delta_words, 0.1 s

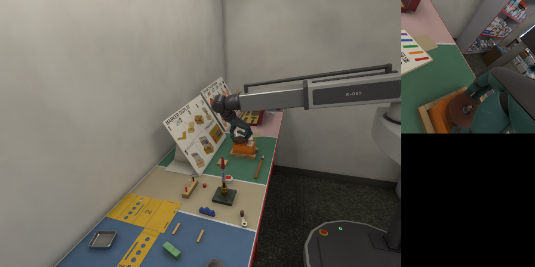R 158 526 996, -5 100 0, 99 5 12, 49, tips 16 15 122, 24 79 123, 6 78 123, -8 29 64, -17 31 56. Base. Camera 1413, -4 43 90, 100 9 0

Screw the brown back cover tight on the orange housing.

R near 1 ccw 1 close 14t500502500i500499500m500499500r500500499l501500501 B500500500
